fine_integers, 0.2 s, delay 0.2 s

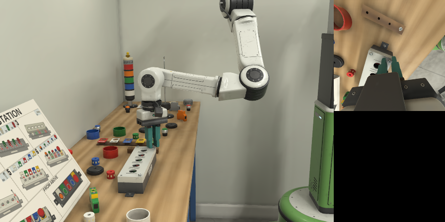R 628 304 66, 1 0 -100, -83 -56 0, 16. Base. Camera 435 1451 459, 12 -97 -23, -99 -12 -3
62807,30412,6601,-27735,14705,-77,1569,0,0,0

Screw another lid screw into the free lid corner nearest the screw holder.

62844,30347,6546,-30681,6809,45,0,1,3,0
